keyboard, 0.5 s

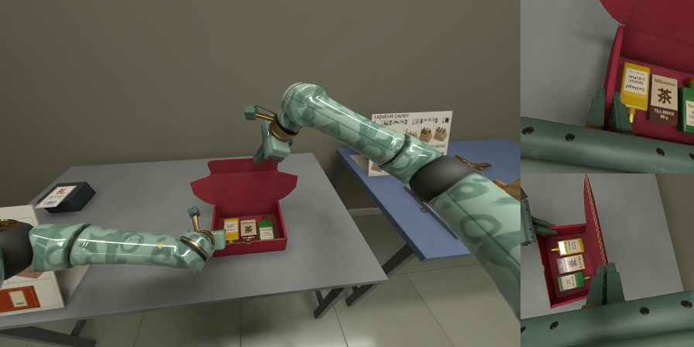R -8 298 421, -46 84 28, -8 -35 93, 2. L -160 532 311, -6 77 64, 100 0 10, 9. Base. Camera 602, 0 65 76, 100 0 0

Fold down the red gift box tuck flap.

R> d5 f30 s34 i39 j4 x2 L> s1 x3
